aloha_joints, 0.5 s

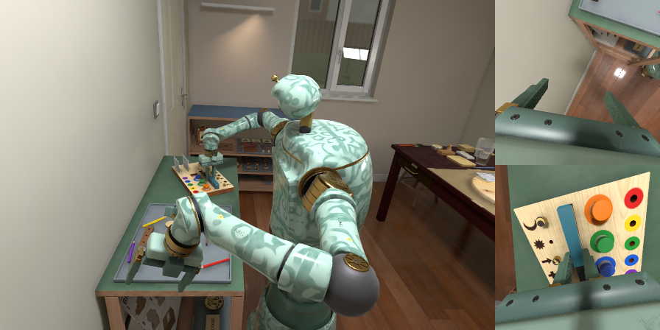R joints 67 88 -76 110 -122 88 63, 379 -471 50, 0 1 -100, 91 41 0, 20. L joints 121 80 -105 118 110 -85 -18, 486 372 220, 42 -9 -90, -90 -16 -41, 105. Torso joints 298. Base. Camera 367 873 735, -11 -90 -41, -99 10 6
[2.116, 1.397, -1.825, 2.065, 1.920, -1.490, -0.309, 0.96, 1.169, 1.535, -1.322, 1.915, -2.137, 1.529, 1.095, 0.19, 0.298, 0.000, 0.000, 0.000]

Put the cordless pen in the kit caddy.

[2.116, 1.398, -1.825, 2.066, 1.920, -1.490, -0.309, 0.96, 1.159, 1.530, -1.327, 1.912, -2.137, 1.513, 1.104, 0.15, 0.298, 0.000, 0.000, 0.000]
